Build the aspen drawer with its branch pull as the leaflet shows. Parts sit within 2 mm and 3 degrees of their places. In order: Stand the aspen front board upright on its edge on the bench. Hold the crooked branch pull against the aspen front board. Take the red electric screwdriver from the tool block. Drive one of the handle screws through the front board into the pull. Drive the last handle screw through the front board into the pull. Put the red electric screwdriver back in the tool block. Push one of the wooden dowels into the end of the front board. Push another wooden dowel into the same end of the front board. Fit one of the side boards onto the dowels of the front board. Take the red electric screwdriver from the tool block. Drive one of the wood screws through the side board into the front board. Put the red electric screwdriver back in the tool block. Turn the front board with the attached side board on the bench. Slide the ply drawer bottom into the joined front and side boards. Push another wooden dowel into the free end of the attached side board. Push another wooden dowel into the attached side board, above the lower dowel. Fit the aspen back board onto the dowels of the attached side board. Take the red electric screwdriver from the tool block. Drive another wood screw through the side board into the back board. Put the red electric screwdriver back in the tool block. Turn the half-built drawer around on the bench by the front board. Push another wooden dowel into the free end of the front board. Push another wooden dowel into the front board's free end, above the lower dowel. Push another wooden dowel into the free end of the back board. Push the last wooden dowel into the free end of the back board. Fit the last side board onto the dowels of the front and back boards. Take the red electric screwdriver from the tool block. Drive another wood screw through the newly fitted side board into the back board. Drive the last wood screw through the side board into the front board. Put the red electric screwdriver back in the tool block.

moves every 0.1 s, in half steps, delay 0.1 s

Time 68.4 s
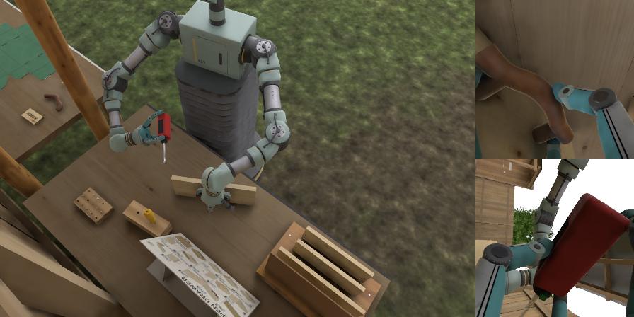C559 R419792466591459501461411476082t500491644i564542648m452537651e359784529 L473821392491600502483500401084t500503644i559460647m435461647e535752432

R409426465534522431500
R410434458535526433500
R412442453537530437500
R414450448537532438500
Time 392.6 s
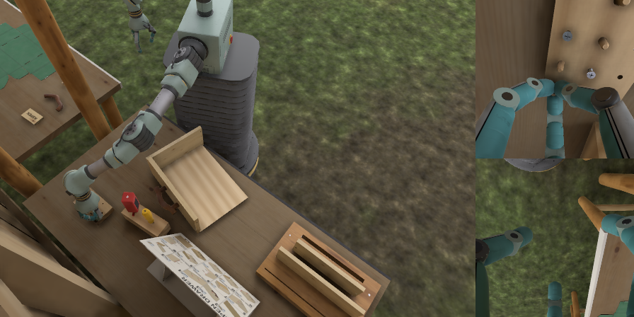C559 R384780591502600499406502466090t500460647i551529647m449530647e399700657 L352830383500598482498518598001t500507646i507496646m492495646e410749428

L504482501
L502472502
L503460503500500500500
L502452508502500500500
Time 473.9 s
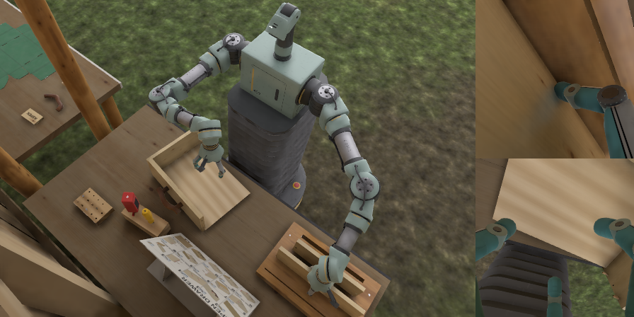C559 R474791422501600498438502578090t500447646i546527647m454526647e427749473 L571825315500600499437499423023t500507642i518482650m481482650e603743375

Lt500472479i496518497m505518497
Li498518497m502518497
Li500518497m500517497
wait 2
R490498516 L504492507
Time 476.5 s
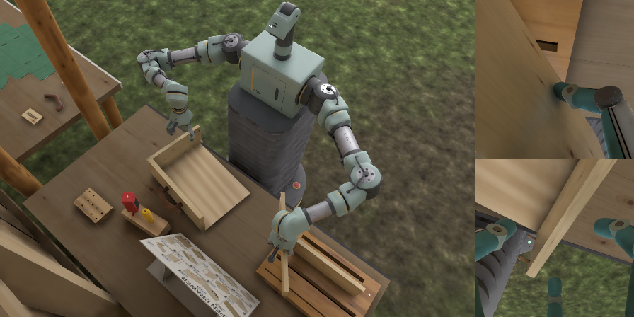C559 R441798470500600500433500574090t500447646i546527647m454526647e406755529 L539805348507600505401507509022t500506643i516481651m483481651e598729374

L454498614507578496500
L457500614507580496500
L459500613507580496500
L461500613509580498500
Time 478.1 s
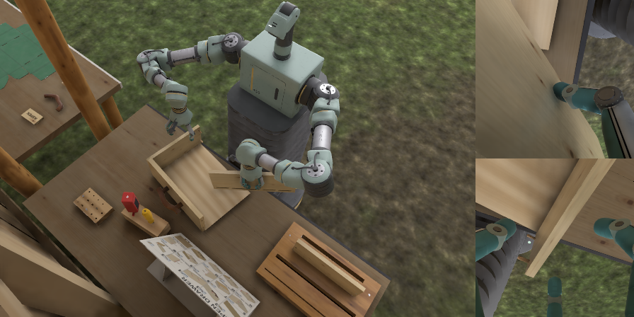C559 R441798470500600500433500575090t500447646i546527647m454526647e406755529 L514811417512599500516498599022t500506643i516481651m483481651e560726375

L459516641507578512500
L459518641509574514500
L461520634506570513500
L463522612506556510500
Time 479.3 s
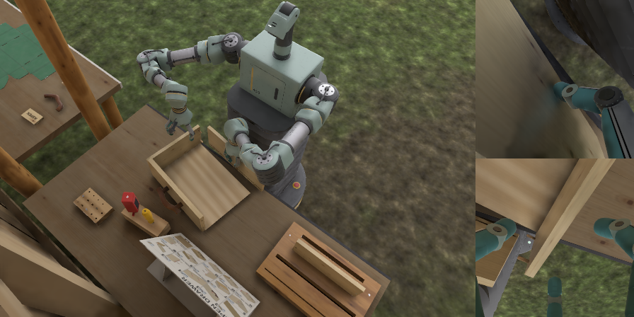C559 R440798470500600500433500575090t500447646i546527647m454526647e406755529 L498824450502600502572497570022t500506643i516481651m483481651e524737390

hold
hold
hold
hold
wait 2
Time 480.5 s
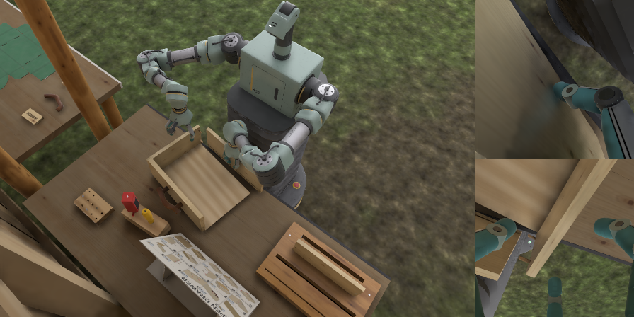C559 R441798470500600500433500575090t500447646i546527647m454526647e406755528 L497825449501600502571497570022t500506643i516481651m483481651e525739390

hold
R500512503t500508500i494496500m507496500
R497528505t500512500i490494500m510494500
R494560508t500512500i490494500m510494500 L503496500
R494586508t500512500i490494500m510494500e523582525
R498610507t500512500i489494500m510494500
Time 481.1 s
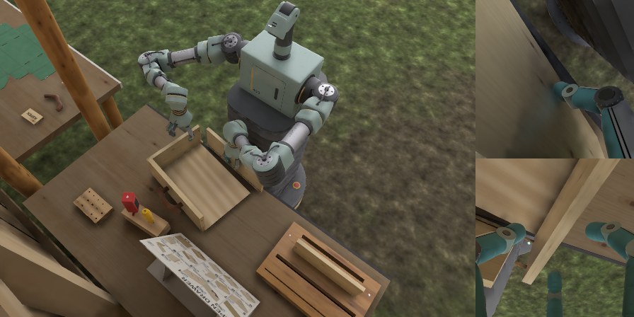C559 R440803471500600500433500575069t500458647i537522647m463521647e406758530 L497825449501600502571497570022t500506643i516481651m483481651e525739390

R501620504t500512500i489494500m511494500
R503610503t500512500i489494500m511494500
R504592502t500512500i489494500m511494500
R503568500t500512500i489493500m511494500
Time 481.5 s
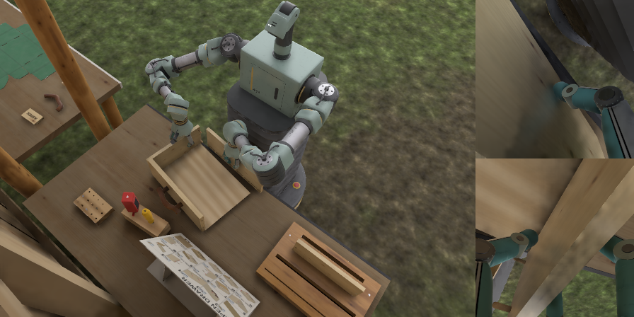C559 R439821471500600500433500575041t500473647i525515647m475514647e411772534 L497825449501600502571497570022t500506643i516481651m483481651e525739390

R503548500t500512500i489493500m511494500
R503534500t500504500i496497499m504498499
R501528502t500511494i486492491m514492492
R501524502t500528481i469481473m531481473
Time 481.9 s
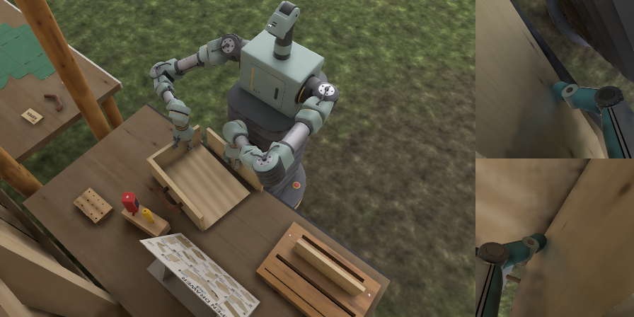C559 R440829471500600500433500575020t500481648i515509647m485510647e414779536 L497825449501600502571497570022t500506643i516481651m483481651e525739390

R501524502t500540466i459475453m541475453
R503526503t500541464i466475459m533475459
R503526503t500542464i465475455m535475455
R503528503t500541465i465474456
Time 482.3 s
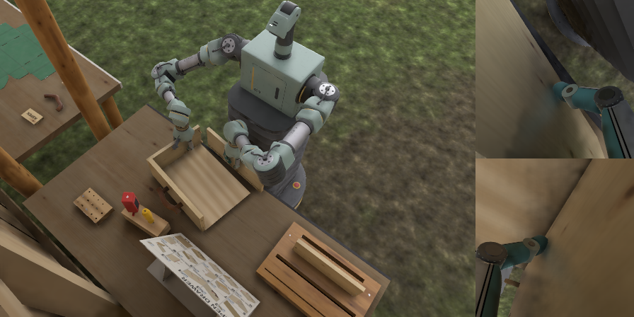C559 R440829471500600499433501574008t500484645i505508641m495508641e415781536 L497825449501600502571498570022t500506643i516481651m483481651e525739390

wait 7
R503528503503502500500
hold
hold
hold
L497498500
L493500498
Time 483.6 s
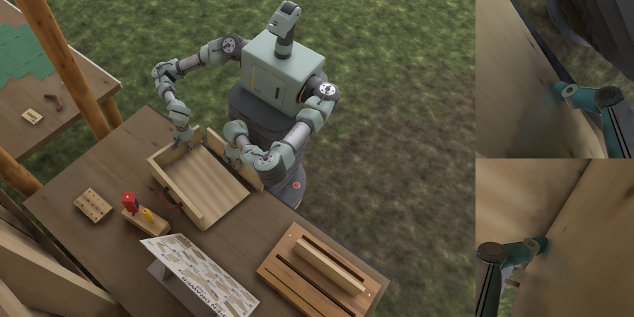C559 R439829471500600499434501575008t500484645i505509641m495509641e415781536 L497825449501600502571498570022t500506643i516481651m483481651e525739390

L489502496499500498500
L485504494
L482506494
L482506494
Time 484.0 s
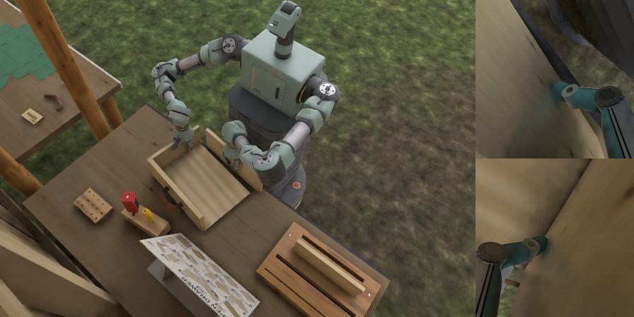C559 R439829471500600499434501575008t500484645i505509641m495509641e415781536 L496826448502600502571497570022t500506643i516481651m483481651e524739390

L484504493
L486502493
L489500493
L491498492
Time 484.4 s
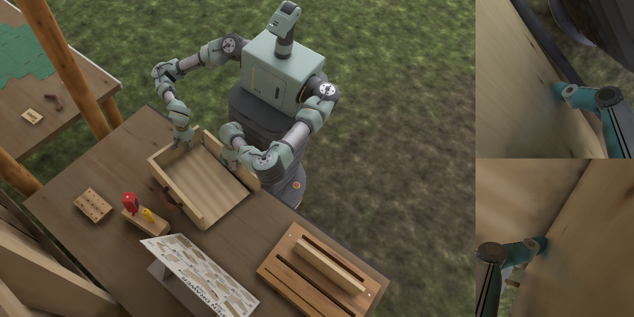C559 R439829471500600499434501575008t500484645i505509641m495509641e415781536 L493827447502600502571497570022t500506643i516481651m483481651e524740391

L492496494
L492496491
L491496492
L492496494500502500500
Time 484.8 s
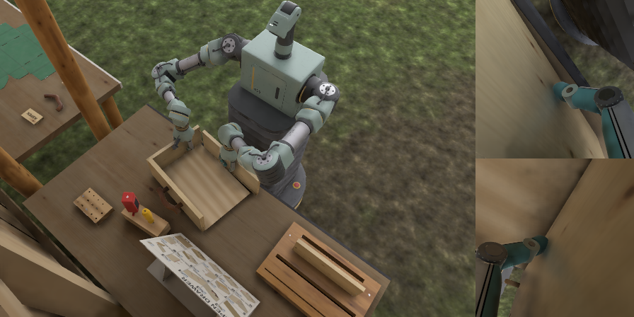C559 R439829471500600499434501575008t500484645i505509641m495509641e415781536 L492827446502600502571497570022t500506643i516481651m483481651e524739391

L492496494500504500500
L494496492
L494496492498504501500
L494496492498504501500
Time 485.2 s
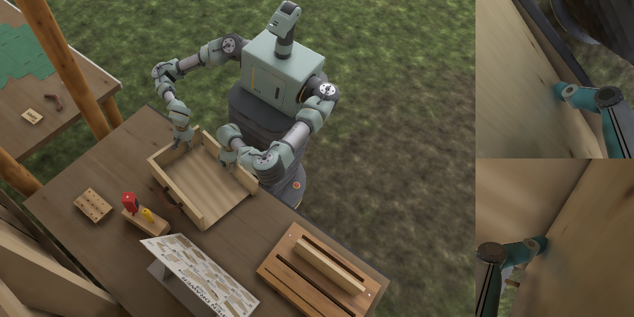C559 R439829471500600499434501575008t500484645i505509641m495509641e415781536 L491827445502600502573497569022t500506643i516482651m483481651e524739391

L493496495498504501500
L493496495
L493498495500502500500
hold
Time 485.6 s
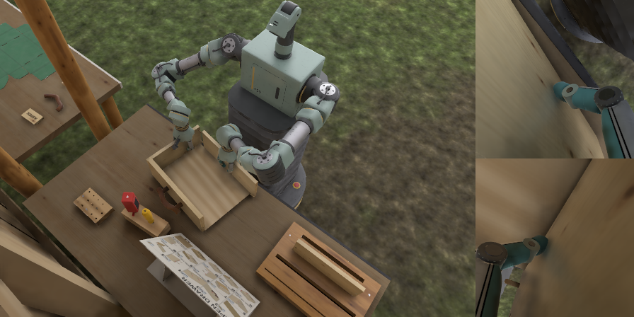C559 R439829471500600499434501575008t500484645i505509641m495509641e415781536 L491827445502600502574497567021t500506643i516482651m483481651e524738391

hold
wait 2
L499496498498498501500
L501496502498496501500
L503498503497494503500
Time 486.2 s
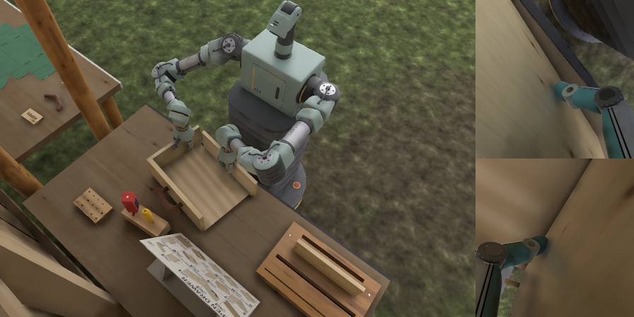C559 R439829471500600499434501575008t500484645i505509641m495509641e415781536 L491827445503600502575496567021t500506643i516482651m483482651e524739391

L504498505
L504498505498496501500
L503498503
L501498502
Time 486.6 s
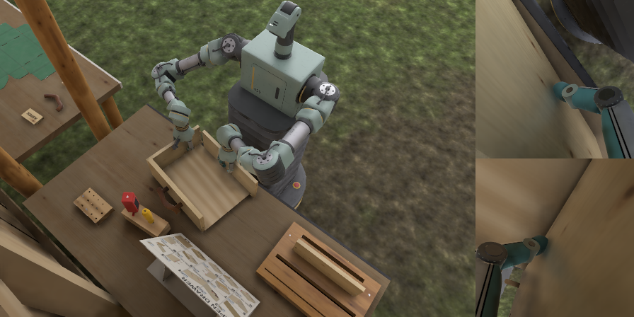C559 R439829471500600499434501575008t500484645i505509641m495509641e415781536 L491827445502600501573498568022t500506643i516482651m483481651e524739391

L500500500
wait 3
L500500500500498500500
L501500502500496500500
L498500501
L498500501500496500500
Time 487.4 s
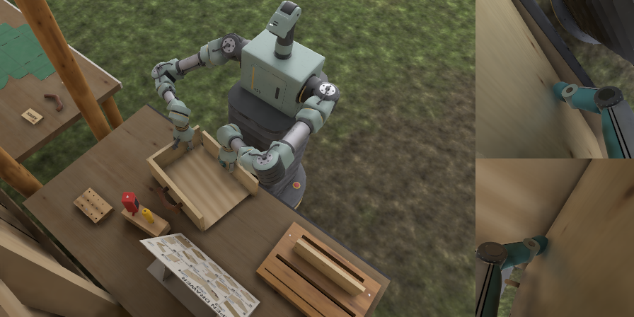C559 R439829471500600499434501575008t500484645i505509641m495509641e415781536 L491828445502600502572498569022t500506643i516481651m483481651e524739391

L496500498
L495500497
L493500495
hold
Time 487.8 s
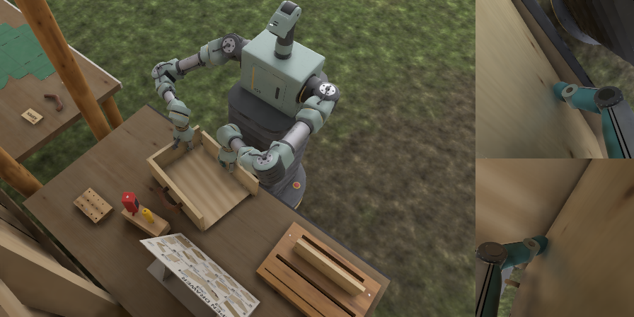C559 R439829471500600499434501575008t500484645i505509641m495509641e415781536 L491828445502600502572497570022t500506643i516481651m483481651e524739391

hold
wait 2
L497500497
L497500497500500500500
L496498495500502500500
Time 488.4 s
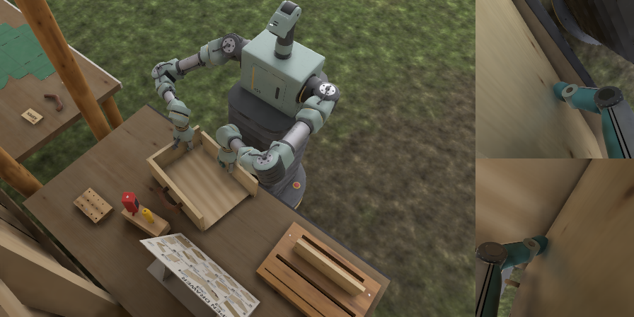C559 R439829471500600499434501575008t500484645i505509641m495509641e415781536 L490828445502600502572497570022t500506643i516482651m483481651e524739391

L496498495498504501500
L495498494498506501500
L493498495
L493498495500504500500
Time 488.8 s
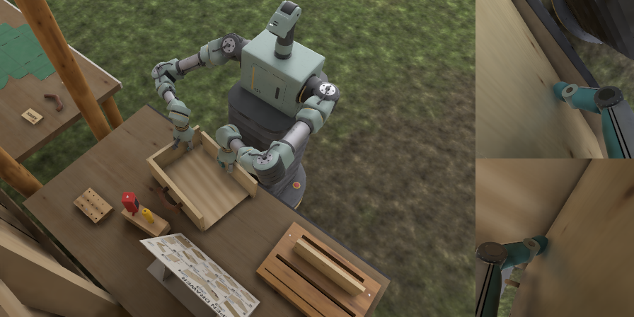C559 R439829471500600499434501575008t500484645i505509641m495509641e415781536 L490828444502600502573498568022t500506643i516482651m483481651e524739391

L495498497500504500500
hold
hold
L499498498
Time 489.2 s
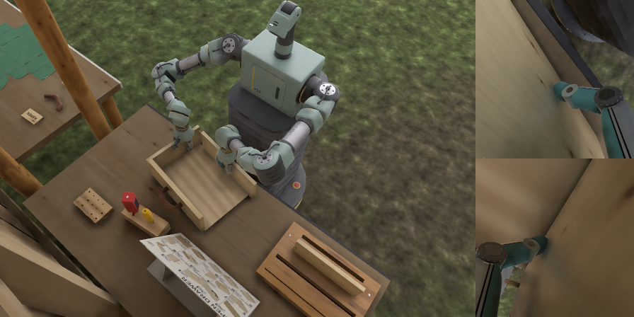C559 R439829471500600499434501575008t500484645i505509641m495509641e415781536 L489828444502600502575497567022t500506643i516481651m483481651e524738391

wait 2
L498498501
hold
R502528506 L498498507498498501500
L496498508
L496498511
L495498512
L493498511
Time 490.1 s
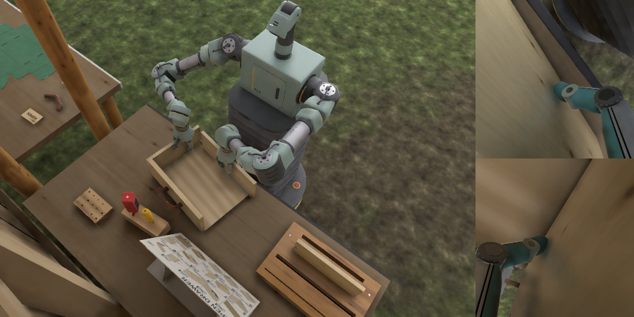C559 R439829471500600499434501575008t500484645i505509641m495508641e415781536 L489828444502600501574498567022t500506643i516481651m483481651e523738391

L492498512
L491498511
L489498512
L489498512
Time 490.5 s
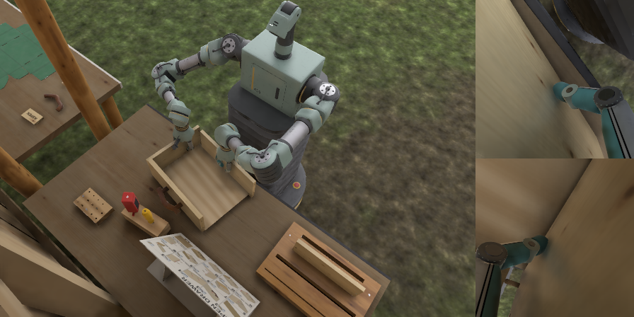C559 R439829471500600499434501575008t500484645i505509641m495508641e415781536 L488828446501600501574498567022t500506643i516481651m483481651e522739392

L487498513
L486498514
L486498517
L484498518
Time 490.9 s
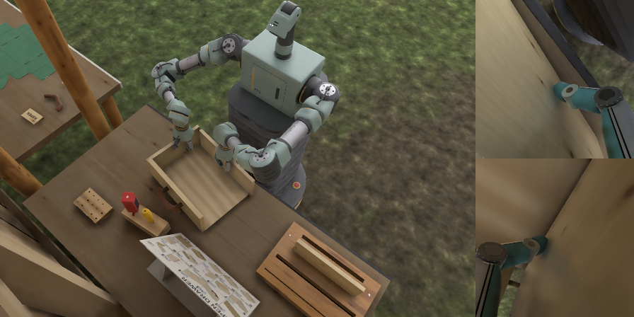C559 R439829471500600499434501575008t500484645i505509641m495509641e415781536 L487828447502600501574498567022t500506643i516481651m483481651e521739393

L483498520498502501500
L480498519
L480498519
L478498521
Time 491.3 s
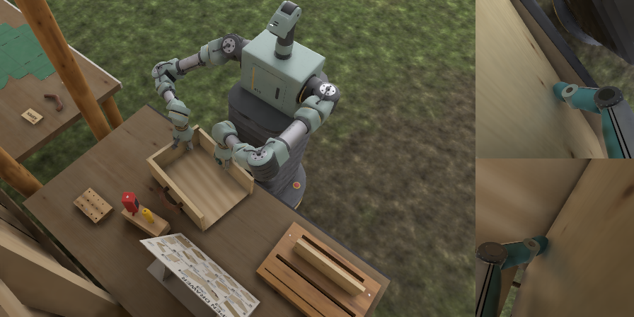C559 R439829471500600498433501575008t500484645i505509641m495509641e415781537 L486828449502600501574498567022t500506643i515481650m482481651e519739395

L477498522
L477498522
L477498522
L478498521
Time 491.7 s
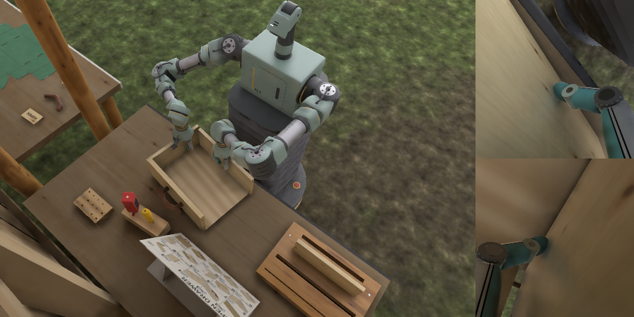C559 R439829471500600498433501575008t500485645i505509641m495509641e415781537 L485828450503600500574498567023t500506643i513481650m477481652e517739397

L478496521
hold
hold
hold
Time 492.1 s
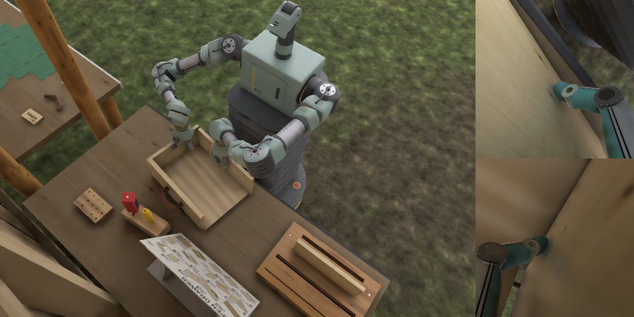C559 R439829471500600498433501575008t500485645i505509641m495509641e415781537 L484828452503600500574498567023t500506643i512481650m476481652e516739398

hold
L492498506500500503500
L498498501498500501500
L500498500
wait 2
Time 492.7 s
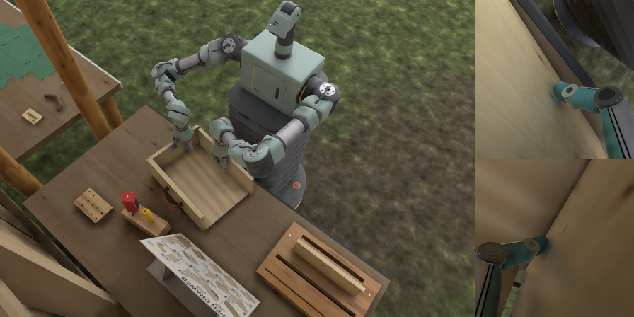C559 R439829471500600498433501575008t500484645i505509641m495509641e415781537 L484828452503600500574498567023t500506643i513481650m476481652e515739398

hold
Lt500485492i489518493m513513495
Lt500484491i486519490m515514495
hold
Li489518492m509513496
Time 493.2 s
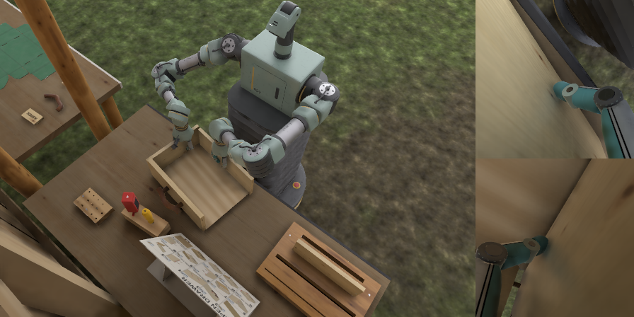C559 R439829471500600498433501575008t500484645i505509641m495509641e415781537 L483828452503600500574498567021t500507644i512482649m480481651e515739398

Lt500483490i493517494m504512497
Li495516496m502511498
Lt500483491i496516496
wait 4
L498500501
L497500503
L495500507
L492500509
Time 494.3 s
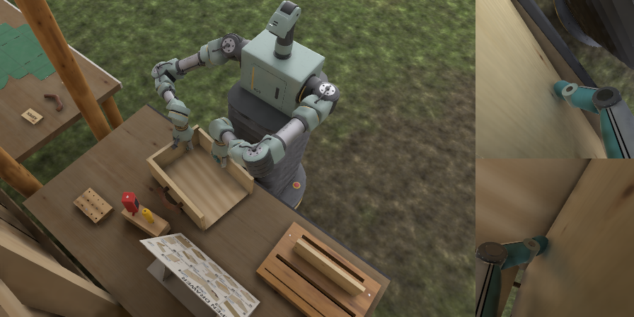C559 R439829471500600498433501575008t500484645i505509641m495509641e415781537 L483827452503600500574498567020t500507645i510482648m482482651e516739398

L489500512500500500500
L487500516
L486500517
L484498518
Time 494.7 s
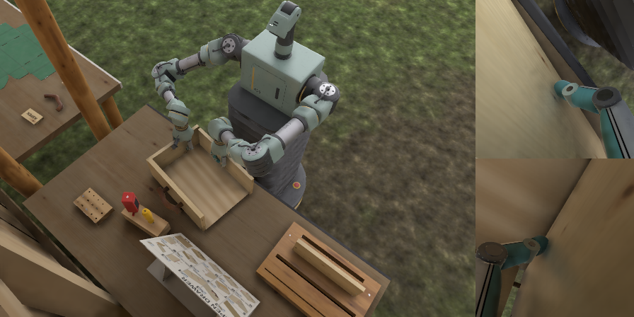C559 R439829471500600498433501575008t500484645i505509641m495509641e415781537 L483828452503600499574498568019t500508645i507482647m481482651e515739399

L484498518
L484498518
L484498518
L486498517
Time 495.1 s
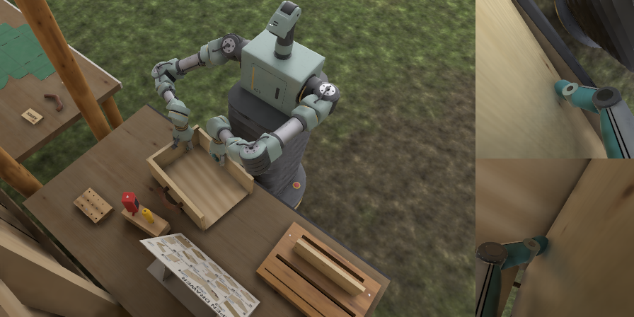C559 R439829471500600498433501575008t500484645i505509641m495509641e415781537 L481828454503600499574498568019t500508645i504483646m481482651e513739400

L486498517
hold
L490498513
hold
